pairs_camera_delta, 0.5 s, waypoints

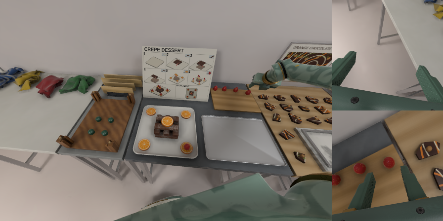R 525 -140 697, 19 13 97, 94 26 -22, 44. L -668 161 96, -63 8 77, 57 -62 53, 102. Base. Head -15 50. Camera 549, 0 -64 -77

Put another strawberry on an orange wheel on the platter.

R: position x=+4 y=-1 z=+16 grip=-1 | L: position x=+0 y=+0 z=+0 rotation rx=-0.1 ry=+0.4 rz=-0.1 | base forward=+0 left=+0 turn_left=+0.0
